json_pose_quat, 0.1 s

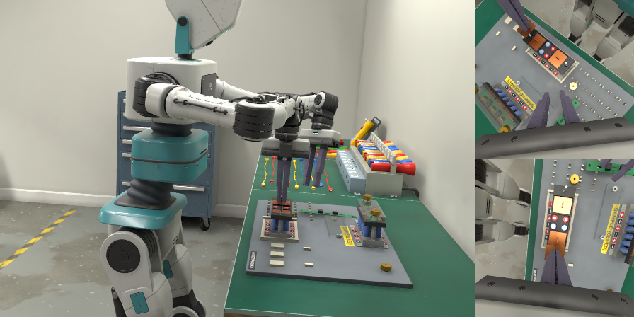R 384 -82 135, 0 -1 -100, 100 8 0, 2. L 458 130 136, -10 -30 -95, -81 57 -10, 27. Base. Camera 495 -1704 554, -14 97 -19, 99 16 5
{"right": {"position": [0.384, -0.082, 0.135], "rotation": [0.003, 0.679, 0.734, -0.004], "gripper": 0.002}, "left": {"position": [0.458, 0.130, 0.136], "rotation": [0.113, 0.449, -0.879, 0.113], "gripper": 0.027}, "base": [0.000, 0.000, 0.000]}

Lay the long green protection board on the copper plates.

{"right": {"position": [0.382, -0.033, 0.129], "rotation": [0.002, 0.680, 0.734, -0.001], "gripper": 0.000}, "left": {"position": [0.482, 0.154, 0.128], "rotation": [0.097, 0.378, -0.916, 0.093]}}
